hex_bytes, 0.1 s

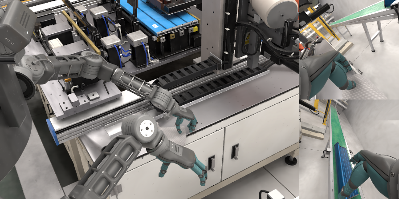R 32 829 689, 0 100 0, 99 0 -11, 96, tips 15 -12 123, 21 106 124, 4 106 125, -13 107 122. L 85 1183 1248, 0 100 -2, -98 -1 -18, 36, tips 14 -18 125, 21 -67 125, 4 -69 125, -12 -66 122. Base. Camera 1917, -5 62 78, 100 7 0

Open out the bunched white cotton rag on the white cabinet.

8008008008008008000008008008008008008008008008008008008007FB80A814800800800E5D800800800800800800800800800800800800800800800
